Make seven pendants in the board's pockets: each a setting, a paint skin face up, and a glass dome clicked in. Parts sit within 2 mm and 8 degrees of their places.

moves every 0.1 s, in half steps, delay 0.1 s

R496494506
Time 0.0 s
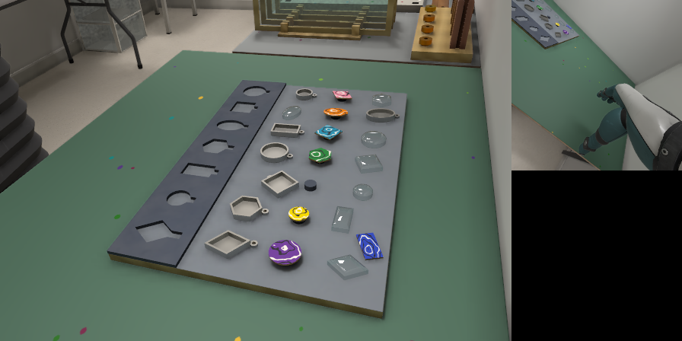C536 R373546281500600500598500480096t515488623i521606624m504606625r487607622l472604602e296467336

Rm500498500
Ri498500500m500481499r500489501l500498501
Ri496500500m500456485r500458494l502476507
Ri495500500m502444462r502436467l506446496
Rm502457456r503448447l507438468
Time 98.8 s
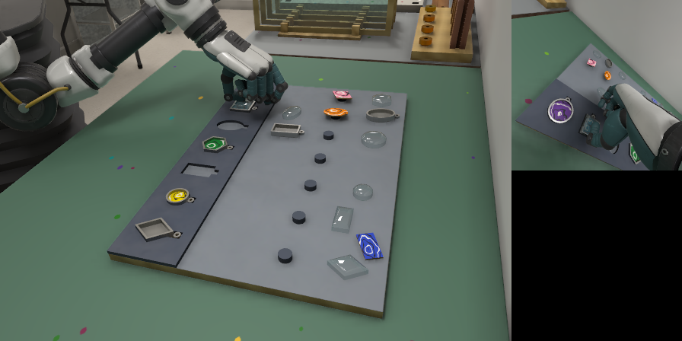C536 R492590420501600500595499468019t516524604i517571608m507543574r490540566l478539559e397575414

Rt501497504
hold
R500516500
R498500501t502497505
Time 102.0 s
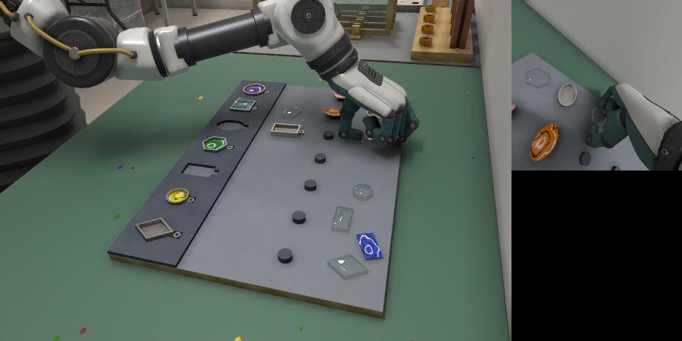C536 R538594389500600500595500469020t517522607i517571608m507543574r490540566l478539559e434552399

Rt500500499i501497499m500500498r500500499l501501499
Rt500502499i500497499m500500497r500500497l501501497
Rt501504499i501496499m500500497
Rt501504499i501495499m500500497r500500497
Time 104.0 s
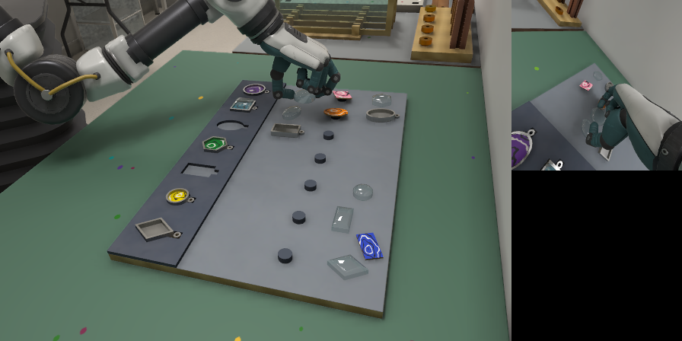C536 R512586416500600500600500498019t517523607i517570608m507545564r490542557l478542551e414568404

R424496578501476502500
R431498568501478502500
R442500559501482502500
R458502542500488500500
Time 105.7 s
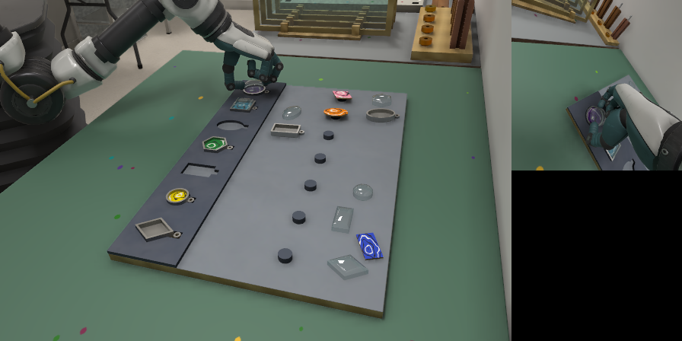C536 R492591438500600500598500521019t517523607i517570608m507545564r490542557l478542551e397575420

Rt500501500i500498500
Rt500499500i500501500r500499500
Rt499496500i499503500r500499500
Rt499496500i499504500
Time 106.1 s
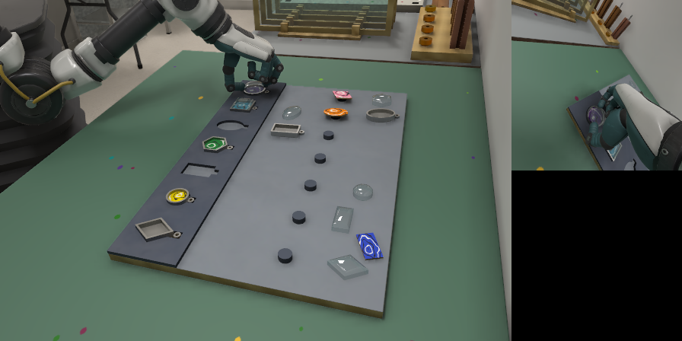C536 R492591438500600500598500521020t517523607i517570608m507545564r490542557l478542551e397575420

hold
Rt500499500i500502500m500500502r500500501l500499501
Rm500499505r500500503l501498503
Rm500499507r500499503l500499503
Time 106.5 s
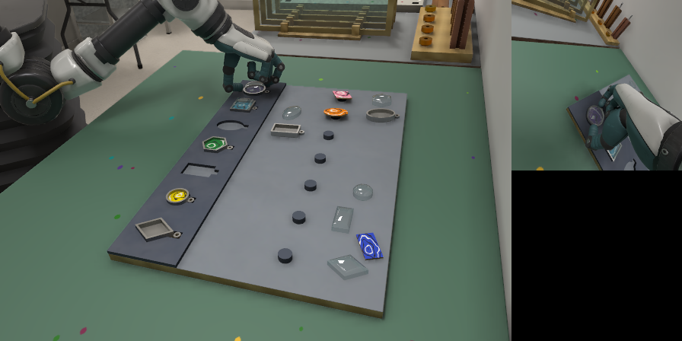C536 R492591438500600500598500521026t516519607i516574608m507545564r490541557l478542552e397575420

Rt500501500m500499507r500499507l501499505
R496494502m500500505
R496488502m500500504l501499504
R499482503r500500502
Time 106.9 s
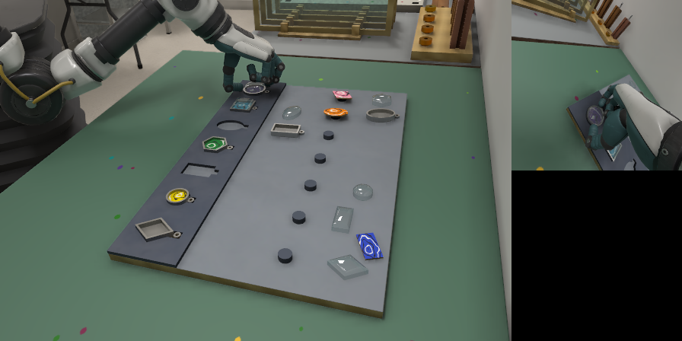C536 R492591438500600500598500520025t516519607i517574608m507543572r490540564l479540557e397575420

R511480504
R520484506r500500501l500500501
R529492506
R530498508
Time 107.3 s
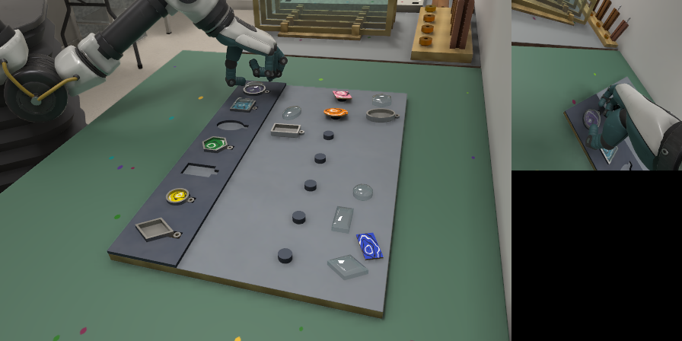C536 R494589438500600500598500521024t516520607i517574608m507543574r490540566l479539559e400574421

R520502506
R506506504
R498512501
R496516502
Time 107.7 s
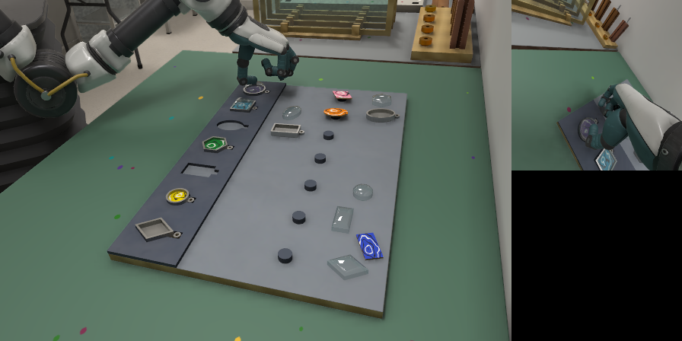C536 R498589439500600500598500520024t516520607i517574608m507543574r490540566l479539559e403573421

R498522501
R498528501
R498528501t501499501
Rt501498501
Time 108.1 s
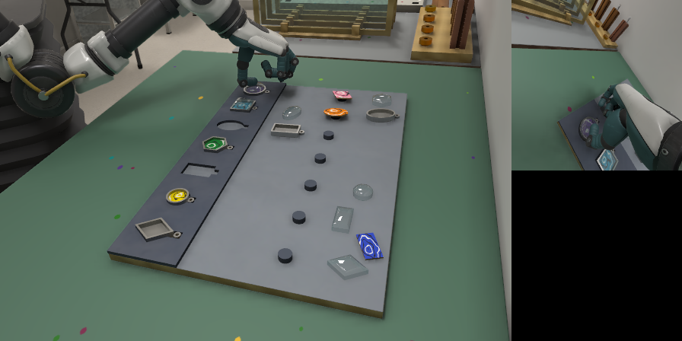C536 R498590439501600500598499520023t516520605i517574608m507543574r490540566l479539559e403573421

Rt501498502
hold
Rt501498502
R498518501
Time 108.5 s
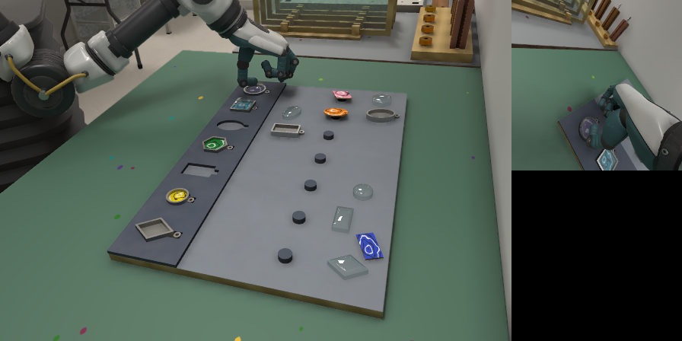C536 R498590439500600500598500520024t516520606i517574608m507543574r490540566l479539559e403573421

R498500501t501497502
R498490501
R503484501t501497502
R512480497t500501500i500498499
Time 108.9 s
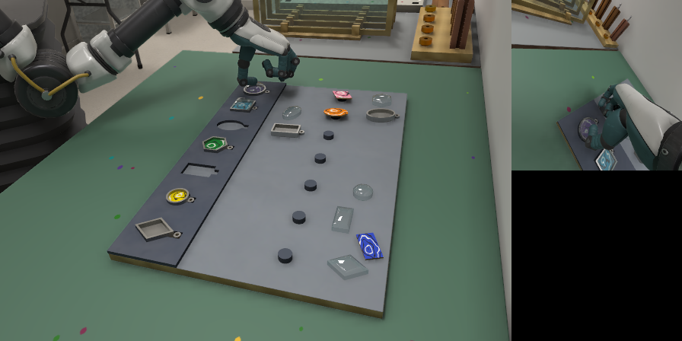C536 R499589439499600500598501520026t517518607i517574608m507543574r490540566l479539559e404573421

R530478488501502497500t500505499i501496499m500500498r500500499l500500499
R553482477502504499500i500496500m499500500r500501500l500500501
R576490468500506500500t500502499i500499500l501500500
R590494462500508500500t500503499i500497499m500500499r500500498l501500499
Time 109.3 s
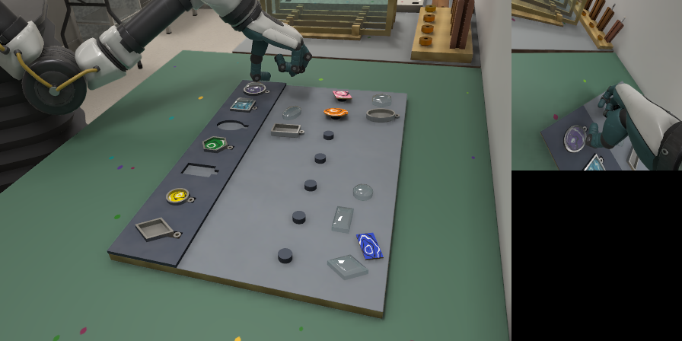C536 R509586435500600500598500518020t517522606i517571607m506543574r490541566l479539560e413569417

R594496460499510498500t500498500i500499500m500500501r500499500l501500500
R585498464499508498500t500501500i501497500m500500499r500500499
R570498471499506498500i500501501m500500501r500500501l500500501
R550502479499504498500t500502500i500499500
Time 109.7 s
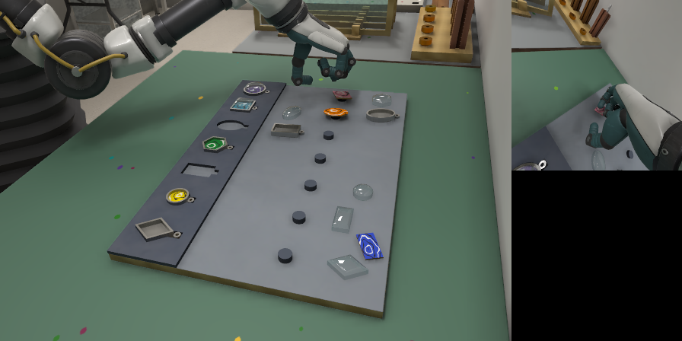C536 R524587428499600500599501513019t517522606i517569607m506543574r490540565l479539559e424562414

R532506487i499502500
R514508493
R504504498i500501500
R498500501
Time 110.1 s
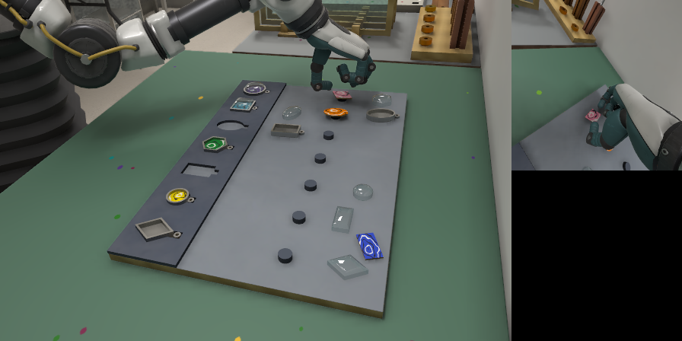C536 R531589425500600500599500512018t517524606i517570607m506543574r490540566l479539559e429558413

R496498502500502500500
R496498502
hold
hold
R500506500
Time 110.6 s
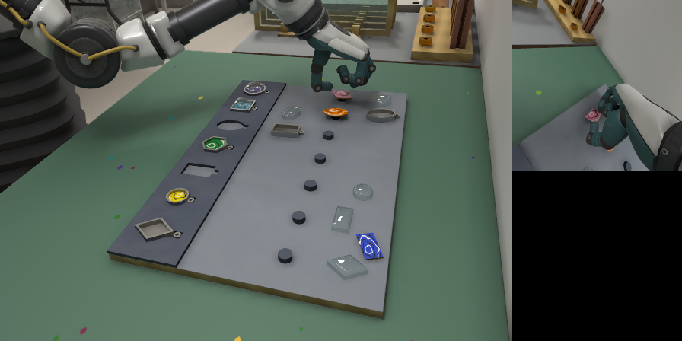C536 R531589425500600500599500511018t517524606i517570607m506543574r490540566l479539559e429558413

R501514502502498499500
R501516502
R498510501t501505500i501495500
R497506499
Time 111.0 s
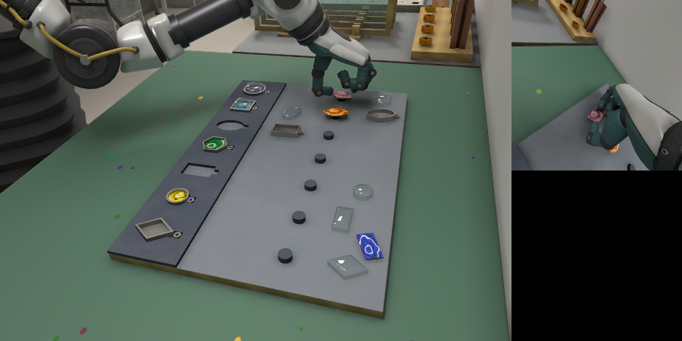C536 R531591425500600501599500512018t517524606i517570607m506543574r490540566l479539559e429558413

Rt500503500i500498500
R498498501i500499499m500500499r500500499l500500499
Rt500500499m500500497r500500497l500500498
Rl500500497
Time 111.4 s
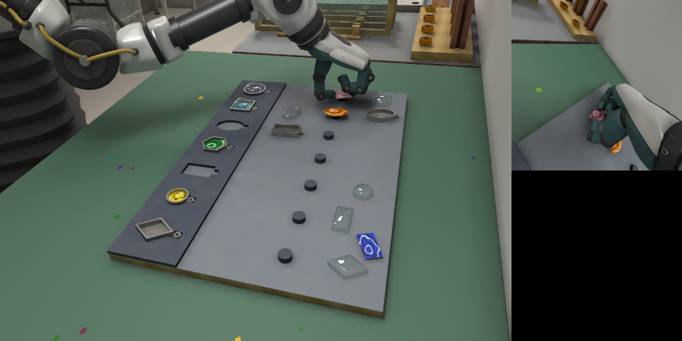C536 R531593425500600501599500512012t517528606i518566607m506543574r490540565l479539559e429558413

Rt501501500i500499501m500500501r500500501l500500501
Rt500501500i500499500m500500502r500500502l500500501
Rm500500499r500501500l501500500
Ri500499500m500500501r500500501l500500501
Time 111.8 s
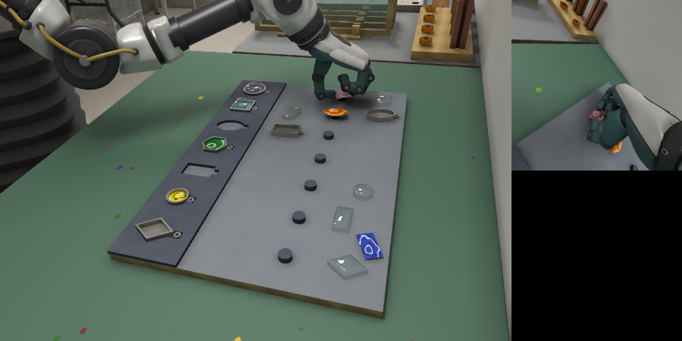C536 R531593425500600501599500512011t518528606i518566607m506543573r490540565l478539559e429558413

R496494502t500502500i500498500m500500499r500500499l500500499
R496486502m500500498r500500498l500501498
R496478500
R495470498m500500497r500500497l501501498
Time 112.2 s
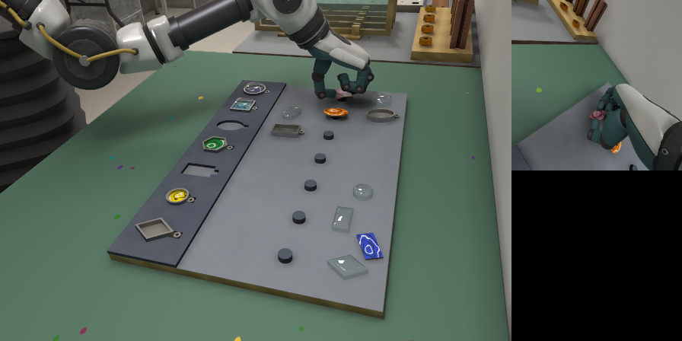C536 R531592425500600501599500512009t517530606i518564607m506543572r490540564l478539558e429558413

R483470493498496501500r500501498
R467474487500490500500r500501499
R445482477500482500500m500500501r500500501
R425490467500478500500t500499500l500499501
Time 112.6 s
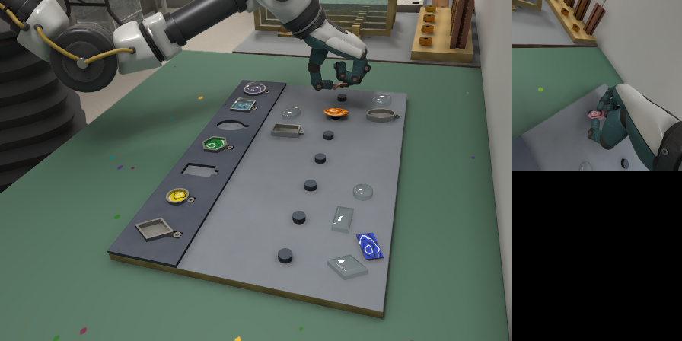C536 R527587423500600500599500516008t517531606i518564607m506543569r490541561l479540556e425561408

R410494461500474500500m500500502
R408496460500472500500i500501500r500500501l500499502
R408496460500472500500m500500502
R408498460501472502500r500500501
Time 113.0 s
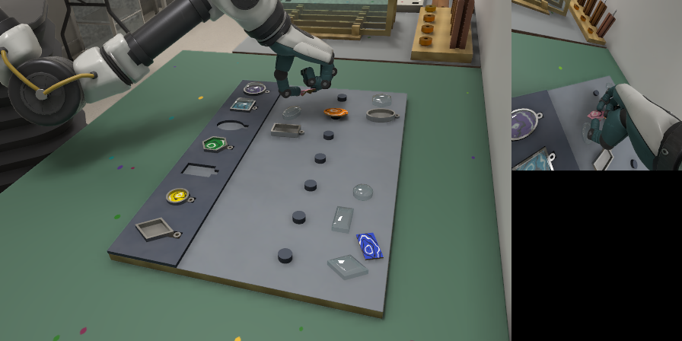C536 R512586416501600500595499531009t517530606i518564607m506543571r490540563l479539557e416566394

R408498460501472502500
R408498460501472502500r500500501
R414496463500474500500
R429496472501478502500
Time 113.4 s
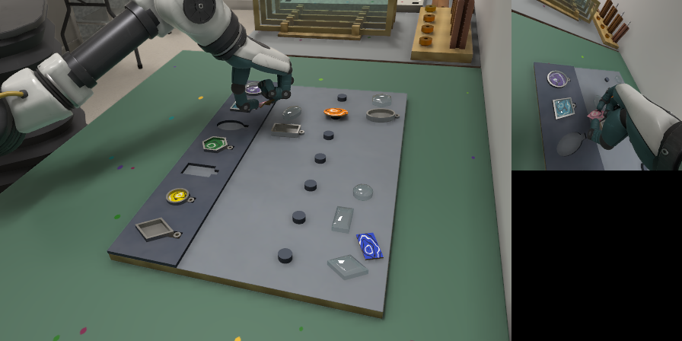C536 R492586407501600500586500551009t517530606i518565607m506543572r491540564l479539558e399557361

R449496482501484502500
R468498489501490502500m500500501
R482498495
hold
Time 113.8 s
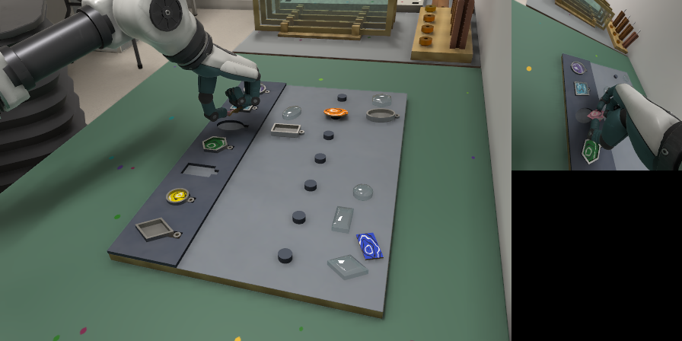C536 R483586404501600500581500559009t517530606i518565607m506543572r491540564l479539558e395546348

hold
hold
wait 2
R501500502
hold
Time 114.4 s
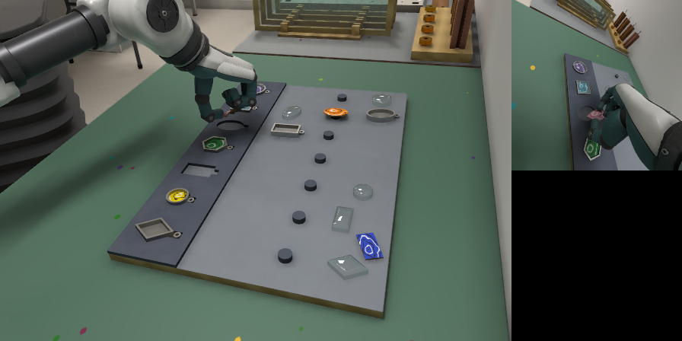C536 R482586404500600500581500559009t517530606i518565607m506543573r491540564l479539558e395544346

R501498502
hold
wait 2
B499499500
B496495500
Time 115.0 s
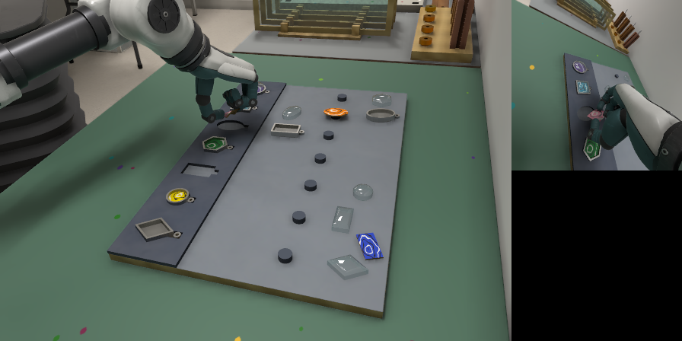C536 R482586403500600500581500559009t517530606i518565607m506543573r491540564l479539558e395544347

B492490500
B487485500
B483480500
B479475499
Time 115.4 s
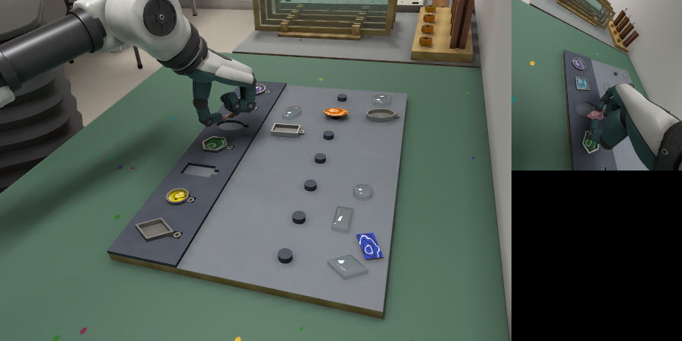C536 R481587400500600500581500559009t517530606i518565607m506543573r491541564l479539558e394544342

B476471499
B474468499
B473466500
B471465500
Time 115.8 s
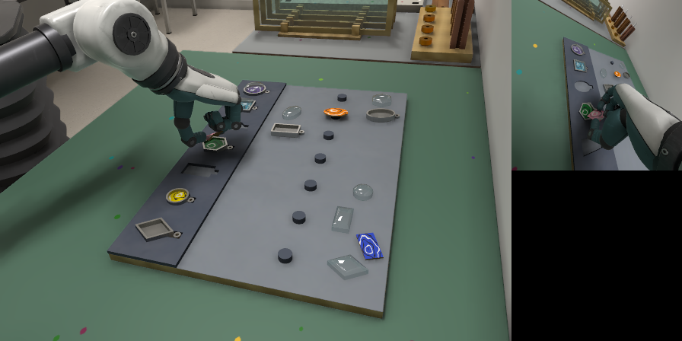C536 R476587385500600500581500559009t517530606i518565607m506543573r491540564l479539558e389544328

B470465500
B470465499
B471465499
B473467499
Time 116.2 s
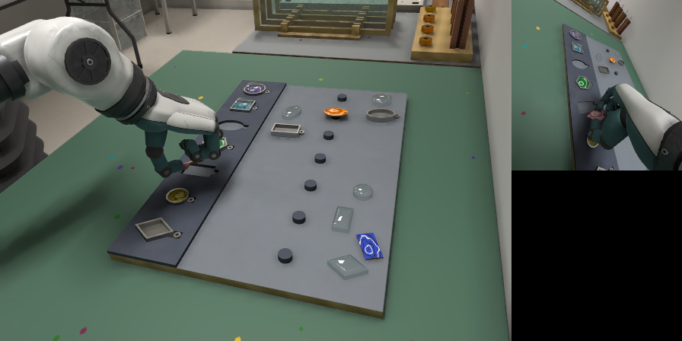C536 R469586367500600500581500559009t517530606i518565607m506543573r491541564l479539558e382544310

B475469500
B478473500
B482478500
B485482499
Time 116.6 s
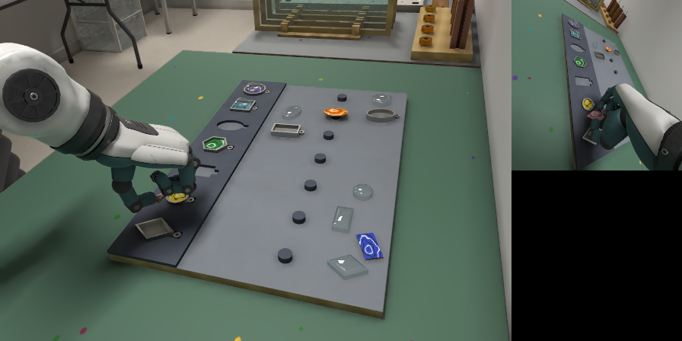C536 R463586349500600500581500559009t517530606i518565607m506543573r491540564l479539558e375544292

B489487500
B494492500
hold
hold
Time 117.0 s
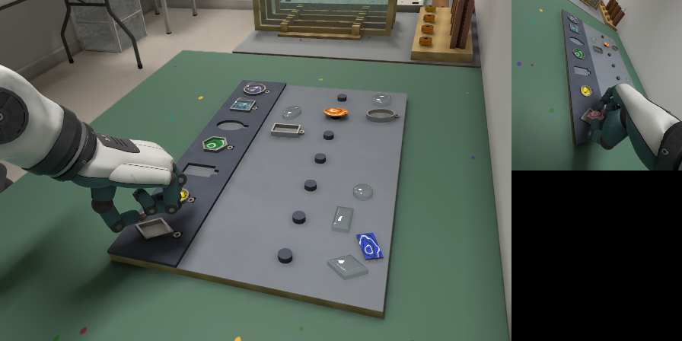C536 R461586344500600500581500559009t517530606i518565607m506543573r491541564l479539558e374544288

hold
hold
hold
R499498503
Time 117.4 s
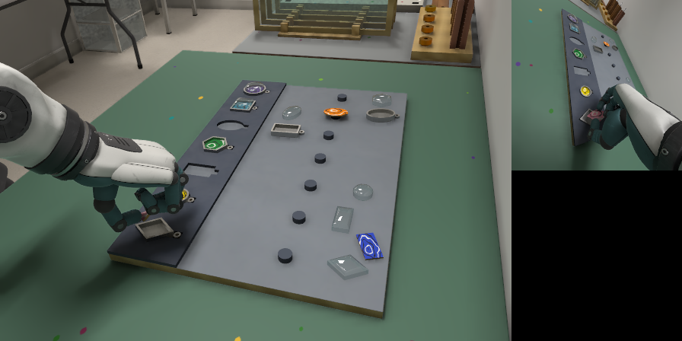C536 R462586344500600500581500559009t517530606i518565607m506543573r491540564l479539558e374544288

hold
R501504506
R501510506
R500510504
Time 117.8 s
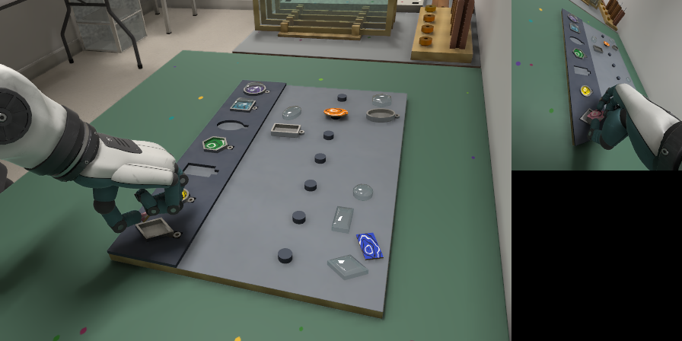C536 R462587345500600500581500559009t517530606i518565607m506543573r491540564l479539558e374545289

hold
hold
R499498503
hold
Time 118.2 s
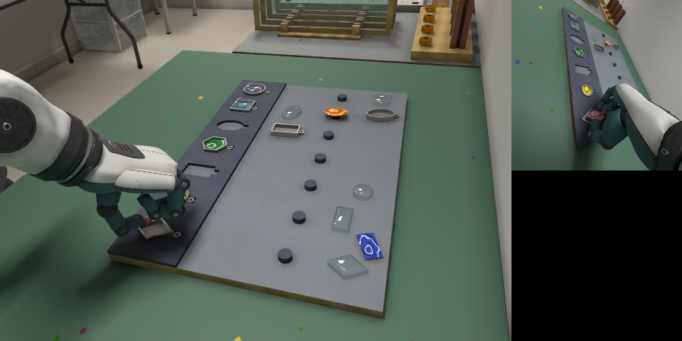C536 R462588345500600500581500559009t517530606i518565607m506543573r491540564l479539558e373548290

hold
hold
R496504502500486500500
R495508503500476500500
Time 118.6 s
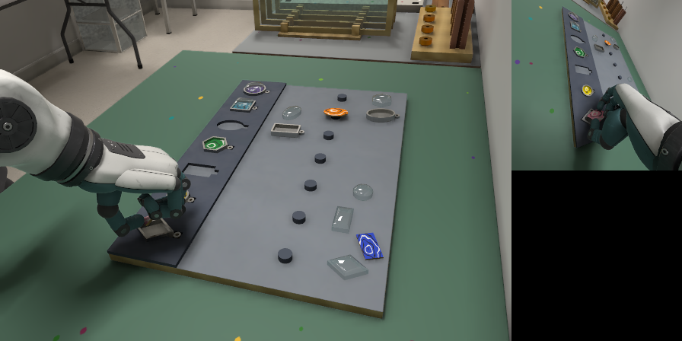C536 R462589345500600500581500559009t517530606i518565607m506543573r491540564l479539558e373548291

R495510503500480500500
R497508504
R499506503t500498501i500501501r500500501l500500501
Rt500496501i500503501m500501501
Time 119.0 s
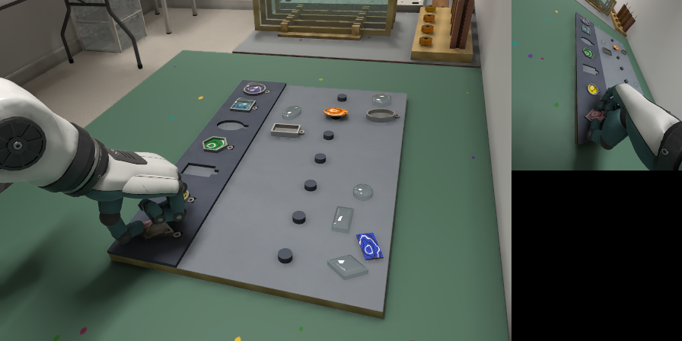C536 R461591345500600500574500568009t517530606i518565607m506543573r491540564l479539558e374547290

Rt499495500i499504500r500500502l500500501
Rl500500501
Rt500498500m500500501
Ri500501500
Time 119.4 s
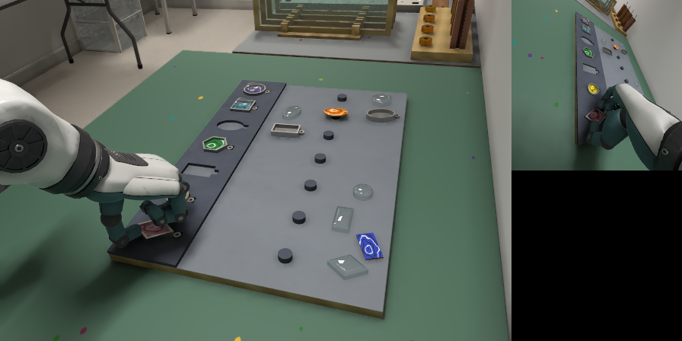C536 R461591345500600500574500568016t517525606i517569607m506544574r491540566l479539559e374548290

hold
R499494503
R499490503
R499486503
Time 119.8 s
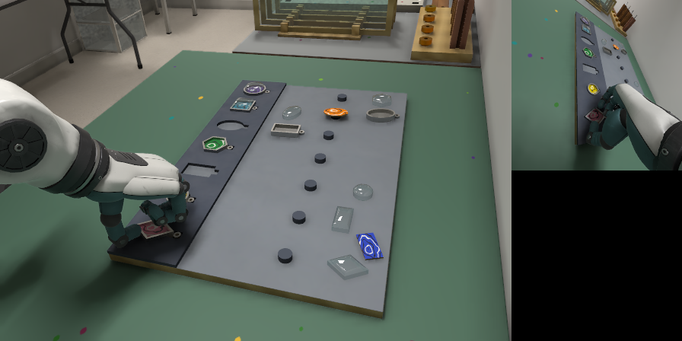C536 R461591345500600500574500568017t517525606i517569607m506544574r491540566l479539560e374547290

R498488501
hold
hold
R499498503
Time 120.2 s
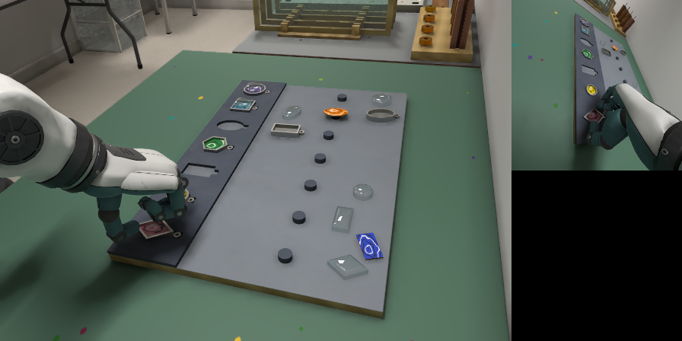C536 R461590345500600500574500568017t517525606i517569607m506544574r491540566l479539560e374546289

hold
R505490511500498500500t500499500i500501500
R516478525500494500500
R535474545499488498500
R551484566499480498500
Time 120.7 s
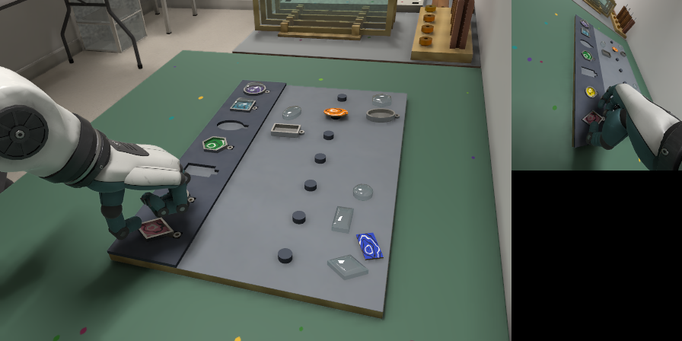C536 R462588347500600500573500569018t517524606i517570607m506544574r491540566l479539560e376548292

R561494582498476501500
R567496590498474501500
R567496590500474500500
R566496588500474500500
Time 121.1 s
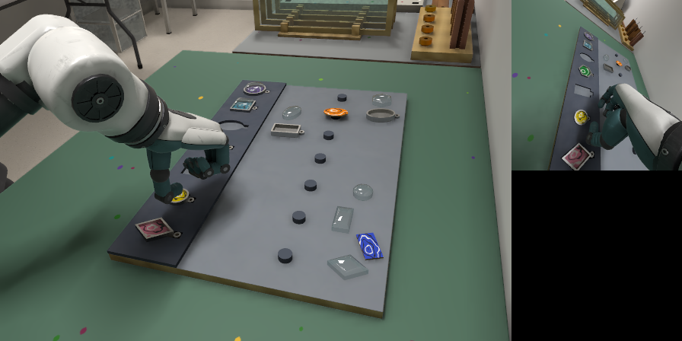C536 R474586361500600500562500579018t517524606i517570607m506544574r491540566l479539560e389563320

R565496586499474498500
R564496587499474498500
R564496587499474498500
R566496588499474498500
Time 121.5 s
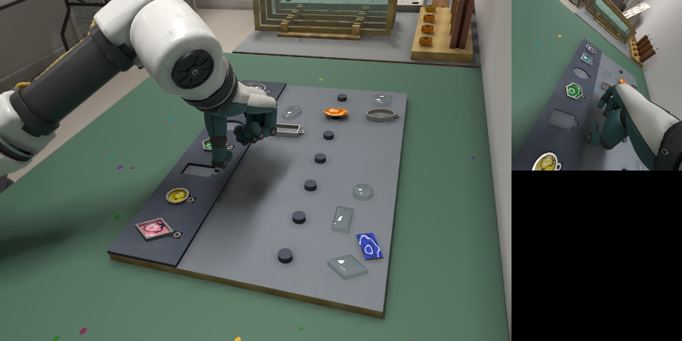C536 R488587379500600500546500589018t517524606i517570607m506544574r491540566l479539560e405561345

R561496582499476498500
R548500568500480500500
R535504550502486499500
R522508532501492497500
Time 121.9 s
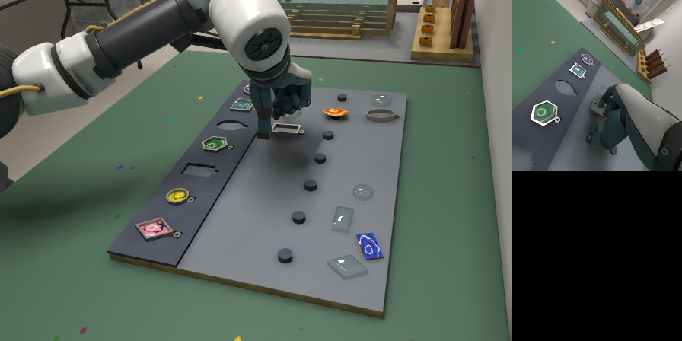C536 R502587396499600500529501596018t517524606i517570607m506544574r491540566l479539560e420543364

R512508516501496497500
R503506507
hold
hold
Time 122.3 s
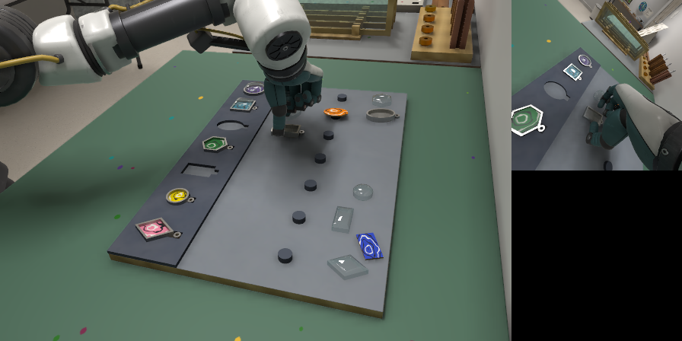C536 R505589399500600500526500597018t517524606i517570607m506544574r491540566l479539560e422540366

hold
hold
R496496500
R494496501
hold
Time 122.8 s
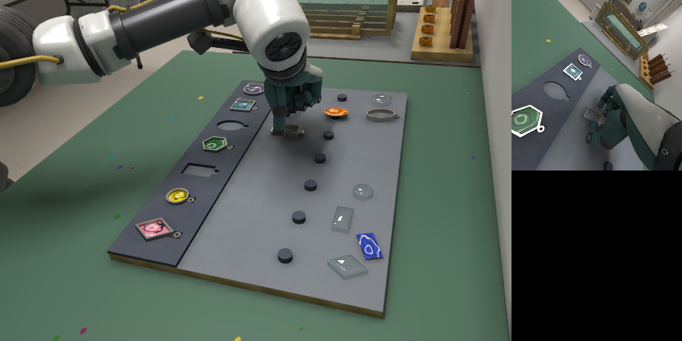C536 R504589399500600500526500597018t517524606i517570607m506544574r491540566l479539560e422540366

R496494500
hold
hold
hold
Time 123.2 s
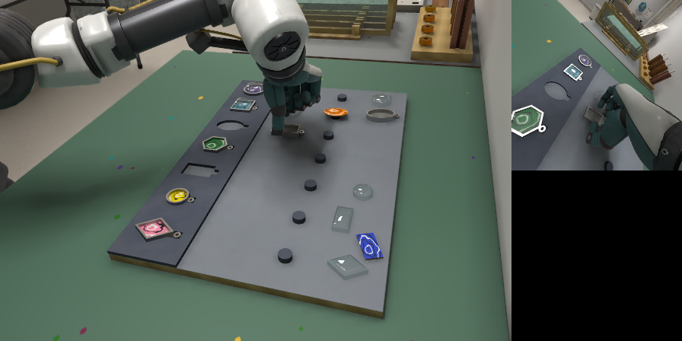C536 R504589399500600500526500597018t517524606i517570607m506544574r491540566l479539560e422541366

R499506503
R500516504
R500518504498500501500
R499512503t500505500i500495500
R496506502
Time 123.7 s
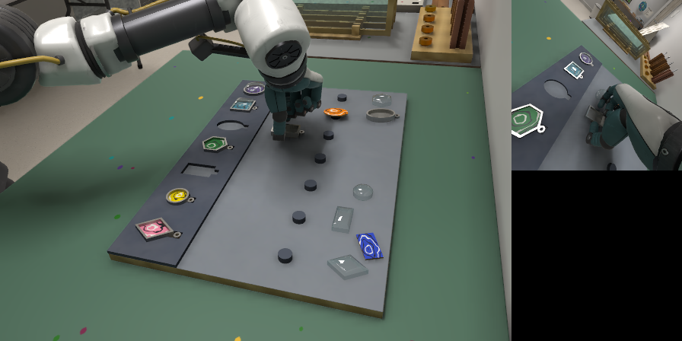C536 R504592399500600500526500596018t517524606i517570607m506544574r491540566l479539560e422539366

R496504500
Ri500495500
Rt500498500i500499500
Rt500500499i501497499m500500497r499500498l500500498
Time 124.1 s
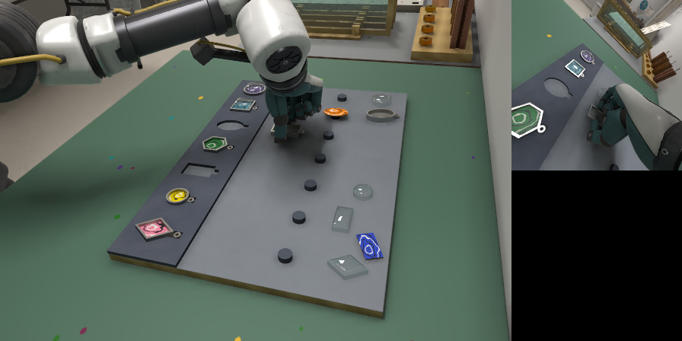C536 R504593399500600500526500596012t517528607i517565608m506544574r491540566l479539560e423539367

Rt500501499r499500497l501500497
Rt501504499i501496499m500500497
Rm500500497r500500497l501501497
Ri500496499m500500497r500500497
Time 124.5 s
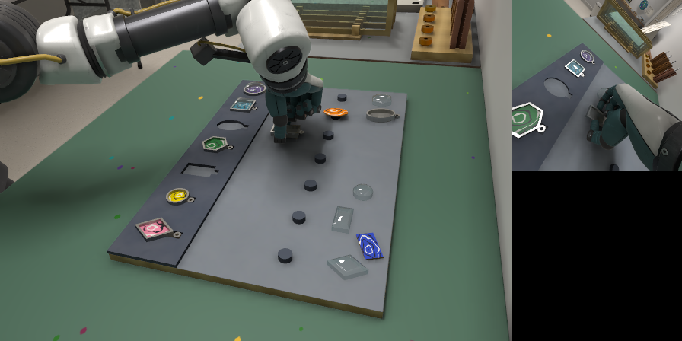C536 R505593399500600500526500596011t517528606i518565608m506544571r490540563l479539557e423539367

R496494502t500503499m500500497l500500498
R496488502m500500497r500500497l500500498
R496478500m500500497l500500498
R493466499
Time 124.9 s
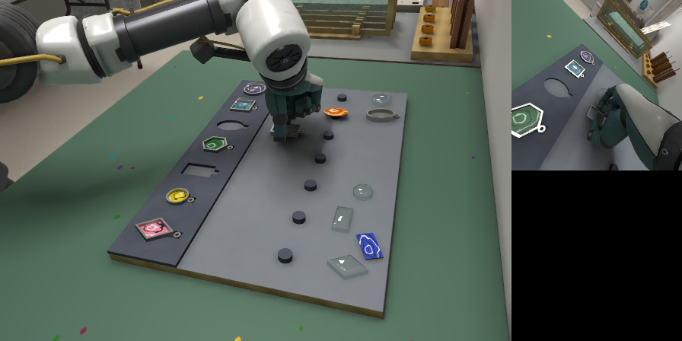C536 R504592399500600500526500596011t518528607i517565608m506544567r490540560l479540554e422539366

R485464492i501495498m500501498r500501498l500501499
R472470482500502500500
R454482469
R436490455500504500500
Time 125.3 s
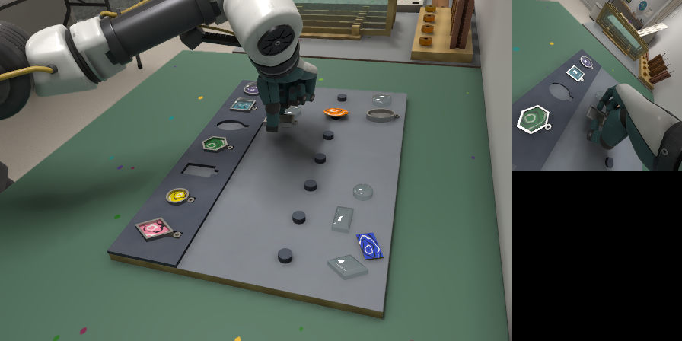C536 R501587397500600500527500596012t518528607i518565608m506545565r490541558l478541553e420543365

R427496448m500500499r500501499l500500499
R421498447500502500500
R424496448500502500500
R423496446
